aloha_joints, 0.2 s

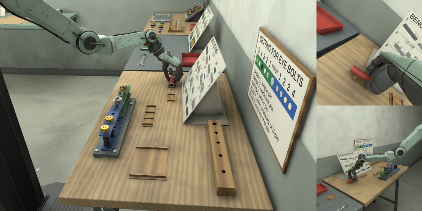R joints -46 41 47 -28 -63 51, 643 478 31, 0 0 -100, 100 3 0, 17, tips 20 38 148, 31 75 149, 8 75 150, -14 48 74. Torso joints 740. Base. Camera 726 -834 626, -11 86 -50, 99 12 -1
[-0.801, 0.711, 0.823, -0.492, -1.092, 0.898, 0.15, 0.020, 0.038, 0.148, 0.031, 0.075, 0.149, 0.008, 0.075, 0.150, -0.014, 0.048, 0.074, 0.740, 0.000, 0.000, 0.000]

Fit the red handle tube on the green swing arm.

[-0.801, 0.711, 0.825, -0.492, -1.094, 0.899, 0.03, 0.022, 0.057, 0.142, 0.030, 0.066, 0.147, 0.008, 0.064, 0.146, -0.014, 0.049, 0.071, 0.740, 0.000, 0.000, 0.000]
